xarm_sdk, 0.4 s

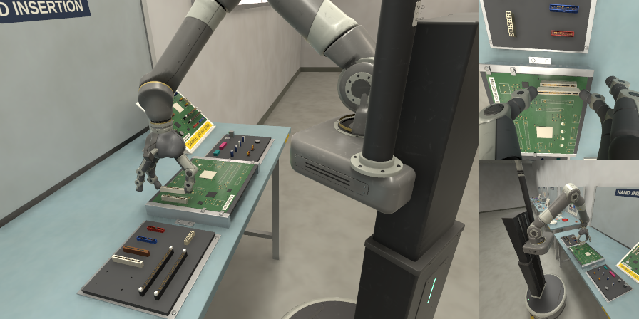R 456 345 98, 0 1 -100, 83 56 0, 79, tips 0 -53 176, 30 94 176, 0 49 178, -30 94 176. Base. Camera -322 658 575, 72 -53 -45, -61 -79 -6
arm.set_servo_cartesian([455.8, 344.5, 98.2, 179.8, -0.5, 124.1])
arm.set_gripper_position(442)
arm.move_thumb(0.0, -53.3, 175.9)
arm.move_index(30.3, 94.2, 176.3)
arm.move_middle(0.0, 49.1, 177.9)
arm.move_ring(-30.3, 94.2, 176.3)
base.move(0.0, 0.0, 0.0)

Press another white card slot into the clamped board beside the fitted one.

arm.set_servo_cartesian([469.7, 322.5, 80.0, 179.9, -0.2, 124.0])
arm.set_gripper_position(359)
arm.move_thumb(0.0, -39.8, 174.6)
arm.move_index(30.3, 94.0, 176.3)
arm.move_middle(0.0, 29.7, 175.0)
arm.move_ring(-30.3, 94.0, 176.3)
base.move(-0.3, 0.0, 0.0)
